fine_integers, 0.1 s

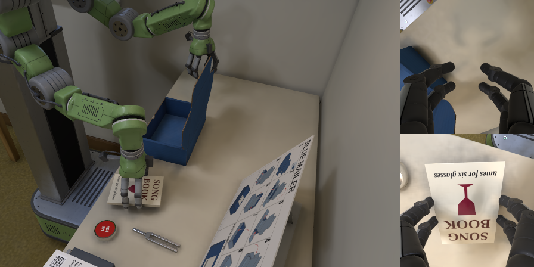R 442 -316 34, 0 0 -100, -27 96 0, 99, tips 18 -58 147, 18 57 146, -18 57 146, -18 -58 146. L 480 201 134, 9 0 -100, 56 83 5, 40, tips 18 28 146, 18 -28 146, -18 -28 146, -18 28 147. Base. Camera 755 -853 802, -18 72 -67, 95 30 6
44228,-31589,3380,-4234,31123,50,9896,1846,-5846,14682,1842,5650,14648,-1842,5676,14644,-1842,-5822,14601,47989,20056,13447,8967,29242,407,4015,1828,2822,14630,1842,-2793,14632,-1842,-2793,14642,-1842,2815,14661,0,0,0

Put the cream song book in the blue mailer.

44305,-31621,4609,-4231,31131,46,8402,1846,-3983,14748,1842,2599,14600,-1842,2641,14616,-1842,-2627,14583,48036,20043,13420,8965,29237,411,4030,1828,2819,14635,1842,-2828,14639,-1842,-2763,14648,-1842,2846,14623,2,6,0
